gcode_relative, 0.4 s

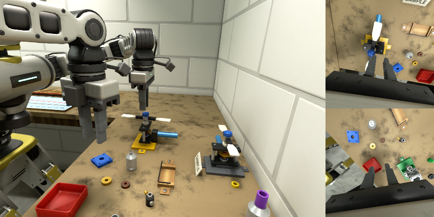R 391 -189 1022, 0 0 -100, 91 -41 0, 29. L 461 55 1014, 0 8 -100, -12 -99 -8, 20. Base. Camera 553 -536 1210, -5 94 -33, 100 6 3

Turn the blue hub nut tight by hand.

T2 G91 G1 X0.0 Y6.1 Z0.2 A-1.7 B-2.2 C35.7 S20.4
